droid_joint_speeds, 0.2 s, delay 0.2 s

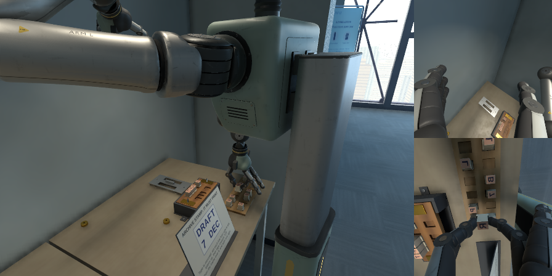R joints 69 19 -125 135 -73 -43 14, 190 -115 881, 0 0 -100, -98 -20 0, 15, tips 0 -18 144, 23 94 136, 0 15 146, -23 93 137. L joints 100 68 -50 136 -66 4 -141, 491 137 1457, 67 -60 -43, -67 -74 -1, 126, tips 0 76 145, 23 -74 147, 0 -74 147, -23 -74 147. Torso joints 872. Base. Camera -237 598 1423, 59 -71 -37, -77 -63 -3

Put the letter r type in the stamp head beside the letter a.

[0.40, -0.08, 0.10, -0.41, 0.28, 0.57, -0.42, 1.00, 0.000, 0.000, 0.000, 0.000, 0.000, 0.000, 0.000, 0.000, 0.000, 0.000, -0.020, 0.012, -0.02, 0.02, 0.00, 0.02, 0.02, 0.00, -0.01, 0.00, 0.000, 0.000, 0.000, 0.000, 0.000, 0.000, 0.000, 0.000, 0.000, 0.000, 0.000, 0.000, 0.006, 0.000, 0.000, 0.00]
